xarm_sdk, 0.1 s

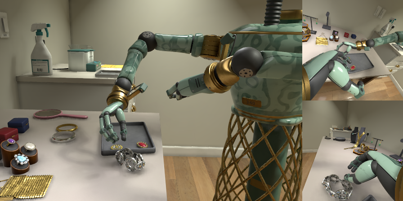R 484 -192 77, 13 66 -74, 98 4 20, 15, tips 13 25 105, 18 53 105, 3 53 105. L 355 -73 201, -68 -57 -46, -72 64 26, 39, tips 13 -4 96, 13 -75 97, 5 -36 63. Camera 865 305 340, -69 -68 -25, -71 70 3
right.set_servo_cartesian([484.0, -191.8, 77.0, 164.7, -39.8, 102.4])
right.set_gripper_position(163)
right.move_thumb(12.8, 25.1, 104.8)
right.move_index(18.0, 53.0, 105.5)
right.move_middle(3.4, 53.3, 105.2)
left.set_servo_cartesian([354.8, -73.1, 200.7, 150.1, -57.9, -105.7])
left.set_gripper_position(411)
left.move_thumb(13.0, -3.9, 96.0)
left.move_index(12.7, -74.7, 96.8)
left.move_middle(5.1, -36.1, 62.7)

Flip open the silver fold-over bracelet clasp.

right.set_servo_cartesian([482.9, -193.4, 78.5, 175.6, -37.0, 86.8])
right.set_gripper_position(162)
right.move_thumb(12.7, 24.7, 104.8)
right.move_index(18.2, 52.8, 105.5)
right.move_middle(3.5, 53.1, 105.1)
left.set_servo_cartesian([354.9, -73.0, 200.6, 150.0, -58.0, -105.7])
left.move_thumb(12.9, -3.7, 96.0)
left.move_index(12.8, -74.9, 96.8)
left.move_middle(5.1, -36.1, 62.8)
